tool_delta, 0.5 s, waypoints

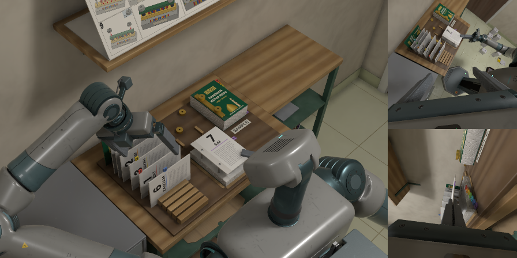R 231 1434 1190, -96 0 27, 0 100 0, 2. L -61 1094 913, 37 89 26, 93 -33 -18, 128. Base. Camera 1512, 3 74 67, 100 -5 0

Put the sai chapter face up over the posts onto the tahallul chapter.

R500517500500500500498 L500500500 B500500500
